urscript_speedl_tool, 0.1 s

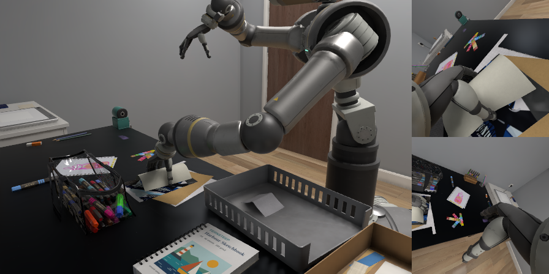R -40 75 1224, 0 100 0, -99 0 12, 81, tips 13 -10 103, 18 89 104, 3 90 105, -11 90 102, -24 88 86. L -153 454 985, 1 100 -2, 56 -2 -83, 80, tips 13 3 104, 17 -88 103, 3 -91 104, -11 -89 102, -23 -87 86. Camera 467, -1 30 95, 100 3 0

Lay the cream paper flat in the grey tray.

speedl(in_tool([0.000, 0.000, 0.000, 0.00, 0.00, 0.00]), a=5) # right
rq_move(0) # right
set_thumb([0.000, 0.000, 0.000]) # right
set_index([0.000, 0.000, 0.000]) # right
set_middle([0.000, 0.000, 0.000]) # right
set_ring([0.000, 0.000, 0.000]) # right
set_little([0.000, 0.000, 0.000]) # right
speedl(in_tool([0.000, 0.000, 0.000, 0.00, 0.00, 0.00]), a=5) # left
rq_move(69) # left
set_thumb([0.000, -0.031, 0.000]) # left
set_index([0.000, 0.019, 0.003]) # left
set_middle([0.000, 0.016, 0.000]) # left
set_ring([0.000, 0.034, 0.000]) # left
set_little([0.000, 0.027, 0.011]) # left
